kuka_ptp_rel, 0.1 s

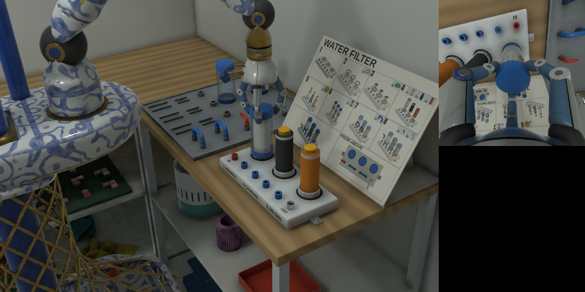R joints 36 33 3 100 -2 47 -84, 457 -261 159, 0 1 -100, 62 78 1, 53, tips 0 -32 146, 30 17 146, -32 19 146. Torso joints 584. Base. Camera -135 -1278 782, 36 77 -52, 89 -45 -6

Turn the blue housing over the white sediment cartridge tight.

PTP_REL {A1 -2.20, A2 0.22, A3 -2.89, A4 -0.26, A5 2.02, A6 0.28, A7 10.44}
GRIP(38.5)
